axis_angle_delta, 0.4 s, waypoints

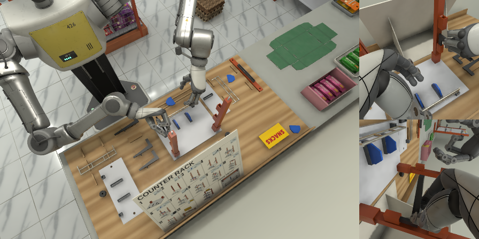R 674 144 957, 86 3 -51, -2 100 1, 0, tips 17 43 134, 18 58 135, 7 49 68, -11 47 60. L 574 298 976, -22 -39 -89, -97 19 16, 57, tips 13 -14 134, 26 -87 135, 7 -88 136, -11 -44 71. Base. Camera 920 67 1701, -33 19 -92, 54 84 -2

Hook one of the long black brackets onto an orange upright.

right position: -0.1 -0.1 -0.5; rotation: 0.91 -0.41 0.00 0.9; thumb: 0.2 3.2 -1.6; index: 0.7 -3.3 -1.8; middle: 0.0 0.0 0.0; ring: 0.0 -0.1 0.0
left position: 0.0 0.0 0.0; gripper: 5.8; thumb: 0.0 0.0 0.0; index: 0.0 0.0 0.0; middle: 0.0 0.0 0.0; ring: 0.0 0.0 0.0
base: 0.0 0.0 0.0
